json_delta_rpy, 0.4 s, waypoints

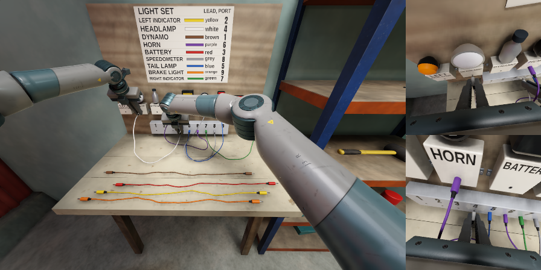R 836 128 60, 57 -1 -82, -2 -100 0, 10. L 848 348 176, 57 -1 -82, -2 -100 0, 10. Base. Camera 145 2 448, 86 -1 -51, -1 -100 0

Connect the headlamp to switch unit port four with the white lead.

{"right": {"position": {"x": 7.2, "y": 0.3, "z": -0.4}, "rotation": {"roll": 0.0, "pitch": -0.4, "yaw": 0.1}, "grip": 0.00}, "left": {"position": {"x": 7.3, "y": 0.1, "z": 0.5}, "rotation": {"roll": 0.1, "pitch": -0.5, "yaw": 0.1}, "grip": 0.00}, "base": {"forward": 0.2, "left": 0.1, "turn_left": 0.0}}
